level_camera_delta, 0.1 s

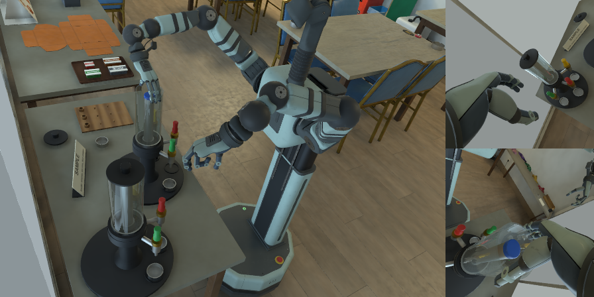R -147 754 1099, -1 100 0, 64 0 -77, 81, tips 11 -17 101, 17 97 101, 3 95 103, -11 92 101. L 52 653 655, 1 100 1, 99 -1 12, 55, tips 13 -5 104, 20 -73 105, 6 -73 106, -8 -34 55. Base. Camera 1939, 10 66 74, 99 -16 0

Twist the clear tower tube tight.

R500502500500535499499t505543504i500471505m500484501r500492502 L498500500500500500501t500500500i500500500m500500500r500500500 B500500500
